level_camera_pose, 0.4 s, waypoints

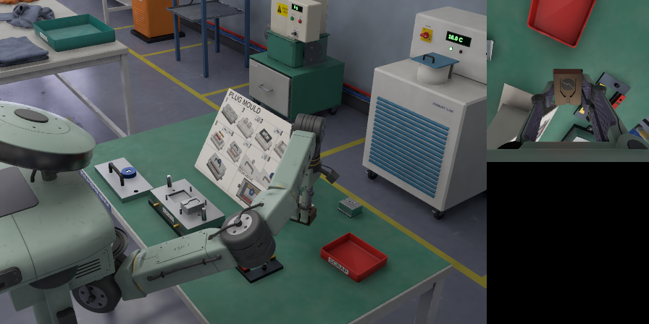R 165 857 1218, 0 100 0, -48 0 -88, 44. Base. Camera 984, 0 50 86, 100 0 0
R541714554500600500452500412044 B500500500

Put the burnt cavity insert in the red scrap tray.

R571716539500600500424500435030
